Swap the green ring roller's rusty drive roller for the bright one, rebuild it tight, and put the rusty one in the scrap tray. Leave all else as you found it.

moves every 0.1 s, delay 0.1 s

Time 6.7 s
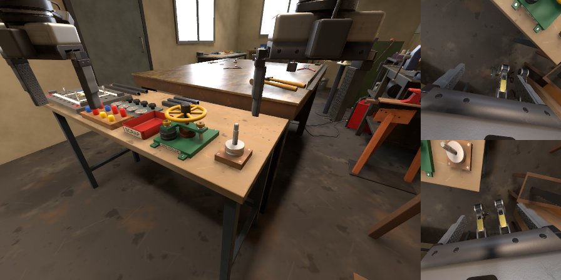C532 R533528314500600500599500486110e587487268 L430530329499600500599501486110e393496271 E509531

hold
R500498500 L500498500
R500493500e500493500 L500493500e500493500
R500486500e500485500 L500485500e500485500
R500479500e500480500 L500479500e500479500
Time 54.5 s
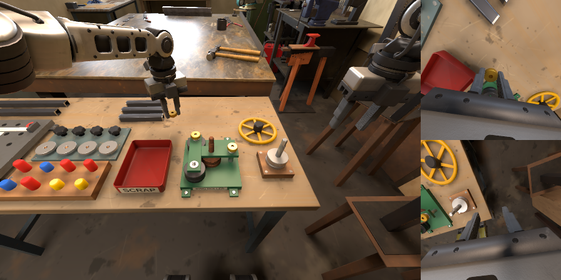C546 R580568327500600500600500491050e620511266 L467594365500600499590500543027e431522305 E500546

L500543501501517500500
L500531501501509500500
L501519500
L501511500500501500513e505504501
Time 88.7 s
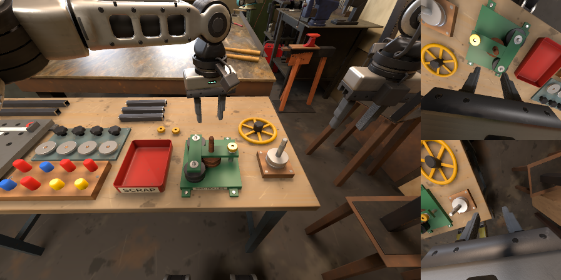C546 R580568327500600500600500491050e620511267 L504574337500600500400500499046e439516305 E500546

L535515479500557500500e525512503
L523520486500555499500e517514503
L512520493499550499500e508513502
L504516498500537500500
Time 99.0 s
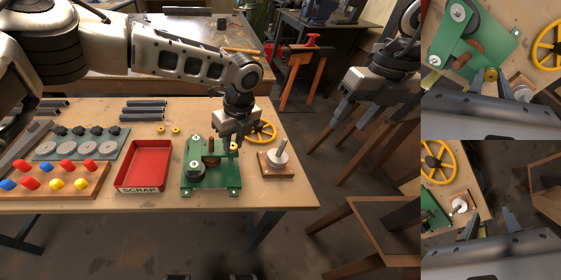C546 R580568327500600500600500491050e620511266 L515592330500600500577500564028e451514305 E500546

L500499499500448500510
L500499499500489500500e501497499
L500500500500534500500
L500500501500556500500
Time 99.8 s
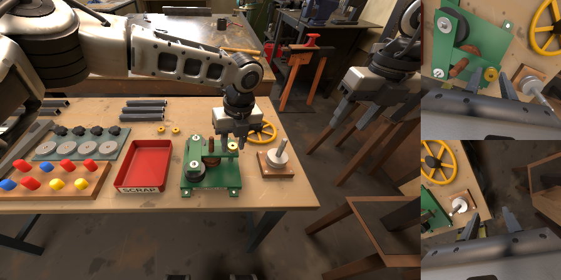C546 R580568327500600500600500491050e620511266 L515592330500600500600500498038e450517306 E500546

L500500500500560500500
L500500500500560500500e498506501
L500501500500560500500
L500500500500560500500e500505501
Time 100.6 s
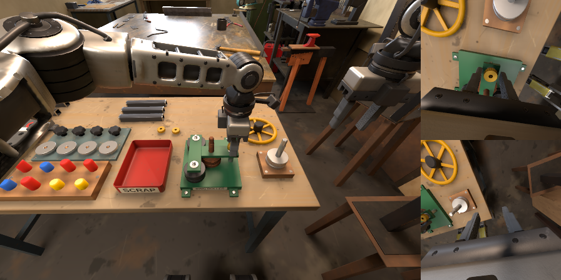C546 R580568327500600500600500491050e620511266 L515592330500600500476500403038e448524307 E500546

L500500500500560500500
L500500500500560500500e498503500
L500500500500560500500
L500500500500561500500e498503500
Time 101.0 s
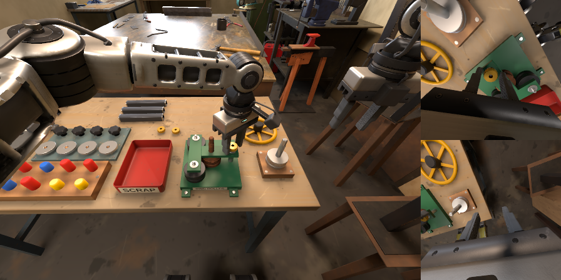C546 R580568327500600500600500491050e620511266 L515592330500600500409500458038e448525307 E500546

L500500500500561500500
L500500500500560500500
L500501500500560500500e499502500
L500500500500560500500
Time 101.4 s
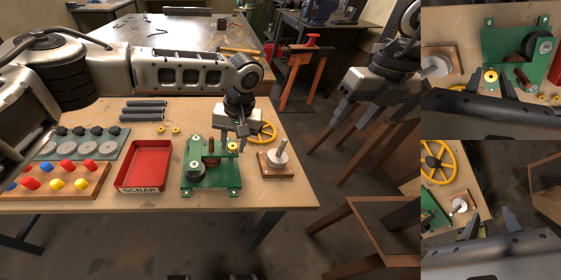C546 R580568327500600500600500491050e620511266 L515592330500600500411500545038e448527307 E500546

L500500500500552500478
L500500500500511500500
L500500500500466500500e501497500
L500500500500444500500
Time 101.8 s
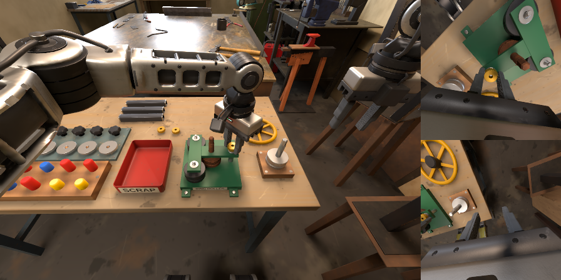C546 R580568327500600500600500491050e620511266 L515592330500600500421500561027e448528307 E500546

L500500500500440500500e500493499
L500500500500439500500
L500500500500439500500
L500500500500440500500e501497500
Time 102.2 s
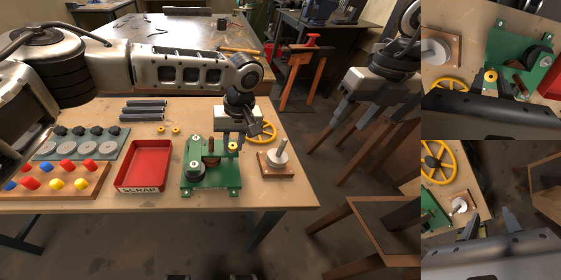C546 R580568327500600500600500491050e620511266 L516592330500600500403500476027e448526307 E500546

L500500500500440500500
L500500500500439500500e500494499
L500500500500439500500
L499500500500440500500
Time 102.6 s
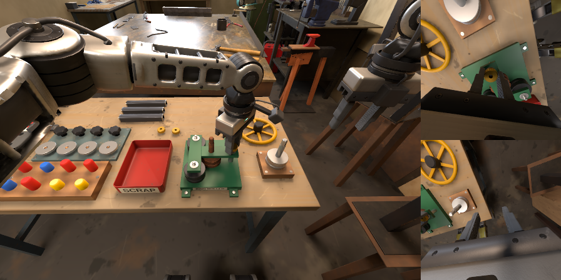C546 R580568327500600500600500491050e620511266 L516592330500600500459500409027e448524307 E500546

L499500500500440500500e500493499
L499500500500440500500
L500500500500440500500
L500500500500439500500e502494499
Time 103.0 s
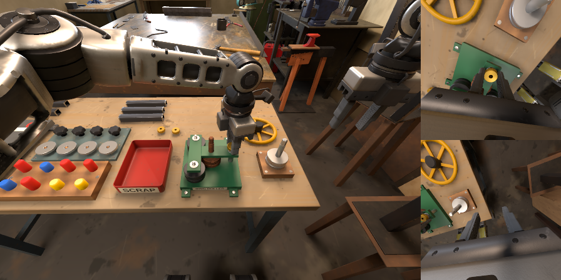C546 R580568327500600500600500491050e620511266 L515592330500600500545500411027e448522306 E500546

L500500500500439500500
L500500499500440500500e503490498
L500500499500440500500
L500500499499440500500
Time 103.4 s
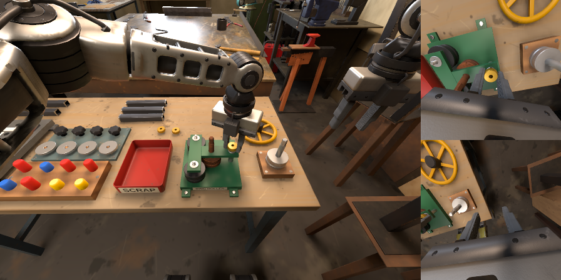C546 R580568327500600500600500491050e620511266 L515592330500600500598500479027e450518306 E500546

L500500499499439500500e503492498
L500500499500439500500
L500500499500440500500
L500500499499440500500e504490497
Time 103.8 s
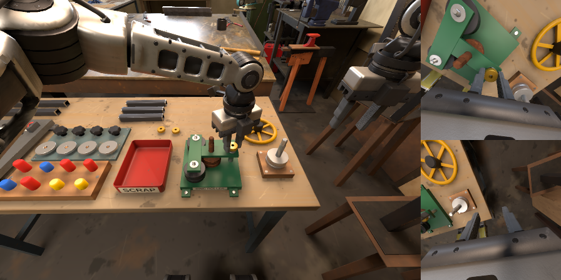C546 R580568327500600500600500491050e620511266 L515592330500600500577500564027e451515305 E500546

L500500499499444500500
L500500499500464500500
hold
hold
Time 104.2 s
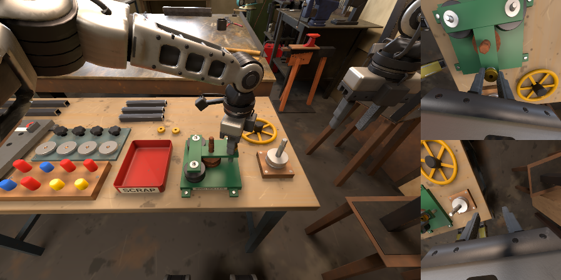C546 R580568327500600500600500491050e620511266 L515592330500600500533500594027e452512304 E500546

hold
L500500500499525500511
L500500500499550500500e495508502
L500500500500560500500
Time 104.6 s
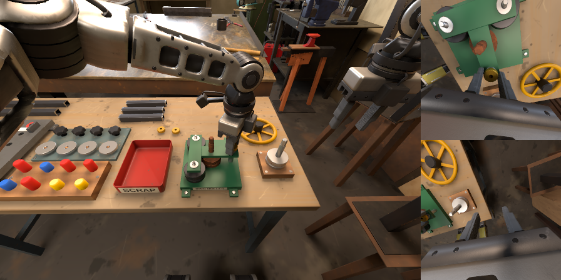C546 R580568327500600500600500491050e620511266 L515592330500600500564500577038e452514305 E500546

L500499500500560500500
L500500500500560500500e497508502
L500500501500560500500
L500500500500561500500e498508502
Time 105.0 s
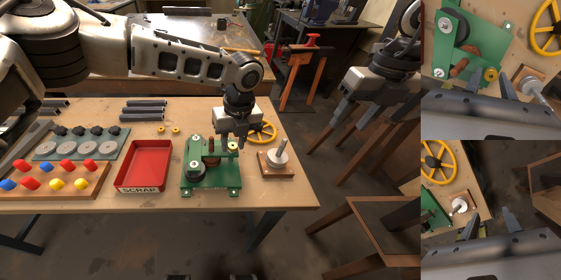C546 R580568327500600500600500491050e620511266 L515591330500600500600500498038e450517306 E500546

L500500500500561500500
L500500500500560500500e498505501
L500501500500560500500
L500500500500560500500
